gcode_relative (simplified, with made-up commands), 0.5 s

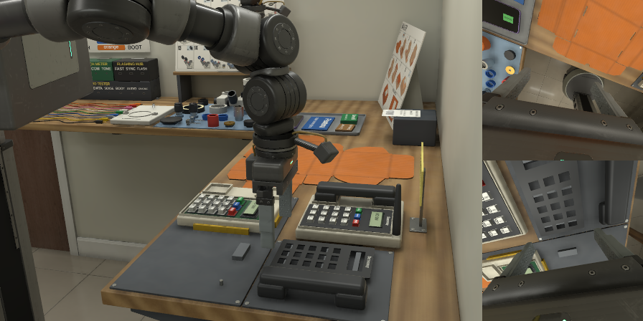R 610 -253 866, -1 0 -100, -15 -99 0, 108. L 494 396 1029, 0 0 -100, 0 -100 0, 110. Base. Camera 691 -1047 1240, -16 94 -31, 99 15 -5

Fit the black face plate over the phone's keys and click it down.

T1 G91 G1 X66.6 Y-8.9 Z-23.2
